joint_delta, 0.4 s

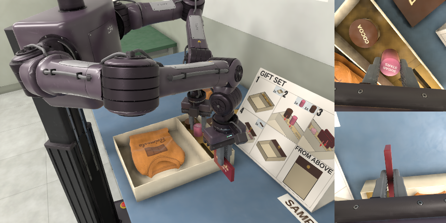R joints 98 25 -111 92 -72 7 31, 495 -95 136, 0 0 -100, -80 -59 0, 10. L joints 91 39 -116 116 -67 -11 67, 376 145 68, 0 0 -100, 99 -14 0, 35. Torso joints 790. Base. Camera 537 -709 706, -26 80 -54, 96 25 -9

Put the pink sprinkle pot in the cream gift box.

R500500500500500500500498 L487501495489515492486495 B500500500
